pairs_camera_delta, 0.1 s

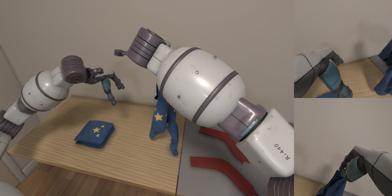R 59 -134 689, 18 45 87, 34 -86 38, 0, tips 19 54 151, 30 68 154, 5 68 154. L -149 -23 842, 41 73 54, -17 65 -74, 103, tips 22 4 153, 30 -118 157, 6 -121 155. Camera 752, -4 -83 -56

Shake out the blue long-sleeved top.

R: position x=-2 y=-6 z=+1 rotation rx=-1.8 ry=+3.9 rz=+3.3 grip=+1 thumb thumb_x=+7 thumb_y=+30 thumb_z=-15 index index_x=-2 index_y=-23 index_z=-11 middle middle_x=+2 middle_y=-13 middle_z=-6 | L: position x=+8 y=-2 z=-7 rotation rx=-0.3 ry=+0.4 rz=-5.1 grip=-4 thumb thumb_x=+0 thumb_y=-5 thumb_z=+1 index index_x=+0 index_y=-2 index_z=-2 middle middle_x=+0 middle_y=+3 middle_z=+0
